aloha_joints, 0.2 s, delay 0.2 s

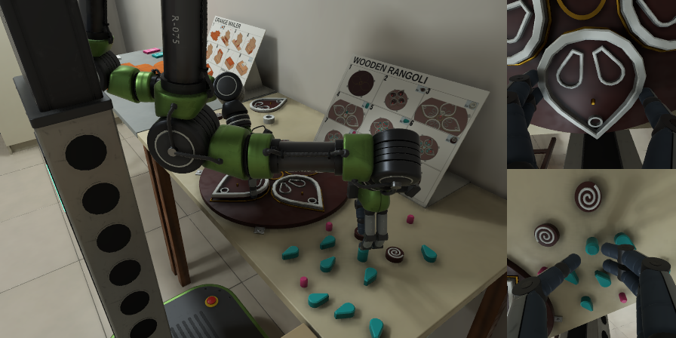R joints 46 -16 109 39 -102 80, 310 -358 65, 0 0 -100, -51 -86 0, 25, tips 0 -22 145, 12 20 146, -12 21 147. L joints -41 -22 110 37 -70 112, 243 -1 41, -1 1 -100, -20 -98 0, 118, tips 0 68 146, 12 -68 147, -12 -67 147. Torso joints 716. Base. Camera -180 -726 598, 45 72 -53, 83 -56 -5
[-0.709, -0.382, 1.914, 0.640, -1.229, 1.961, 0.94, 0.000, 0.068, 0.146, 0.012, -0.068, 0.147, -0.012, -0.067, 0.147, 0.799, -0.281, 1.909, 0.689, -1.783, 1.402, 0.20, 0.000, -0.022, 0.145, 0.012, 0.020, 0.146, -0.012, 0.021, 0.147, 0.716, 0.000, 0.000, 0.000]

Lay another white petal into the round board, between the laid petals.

[-0.707, -0.378, 1.879, 0.648, -1.209, 1.938, 0.82, 0.000, 0.054, 0.149, 0.012, -0.054, 0.150, -0.012, -0.055, 0.149, 0.799, -0.281, 1.909, 0.689, -1.783, 1.402, 0.20, 0.000, -0.022, 0.145, 0.012, 0.019, 0.146, -0.012, 0.021, 0.147, 0.716, 0.000, 0.000, 0.000]
